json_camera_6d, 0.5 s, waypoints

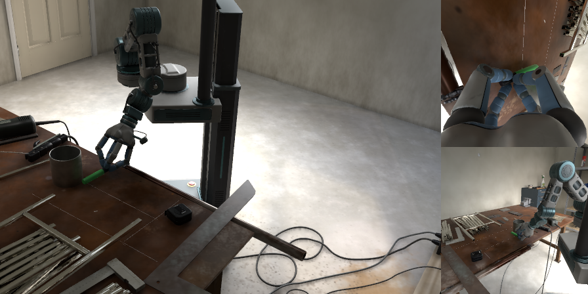R -403 66 1731, -43 89 -13, -84 -45 -29, 9, tips 0 -18 155, 8 0 151, 0 10 151, -21 0 156. Camera 1002, 7 -86 -50
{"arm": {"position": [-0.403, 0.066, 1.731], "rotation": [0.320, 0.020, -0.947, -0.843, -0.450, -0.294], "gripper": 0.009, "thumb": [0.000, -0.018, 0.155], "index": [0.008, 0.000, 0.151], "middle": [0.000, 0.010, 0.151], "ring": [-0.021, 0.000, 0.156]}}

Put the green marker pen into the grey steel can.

{"arm": {"position": [-0.406, -0.029, 1.676], "rotation": [0.304, 0.064, -0.951, -0.860, -0.412, -0.302], "gripper": 0.000, "thumb": [0.000, -0.006, 0.150], "index": [0.001, 0.000, 0.146], "middle": [0.000, 0.002, 0.147], "ring": [-0.001, 0.000, 0.145]}}
